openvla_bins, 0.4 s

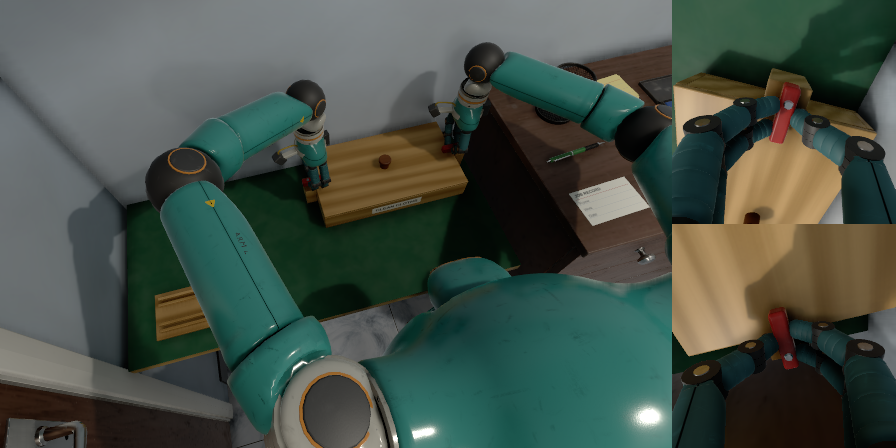R 284 -190 948, 2 48 88, -6 -87 48, 8, tips 0 -12 144, 12 11 145, -12 16 146. L -52 -107 910, 1 48 88, -46 -77 43, 9, tips 0 13 145, 12 -11 145, -12 -15 147. Base. Camera 814, -3 -48 -87

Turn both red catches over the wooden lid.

128 128 128 128 128 128 19 128 110 138 128 142 135 128 145 135 128 128 128 128 128 128 20 128 142 134 128 119 132 128 114 133 128 128 128
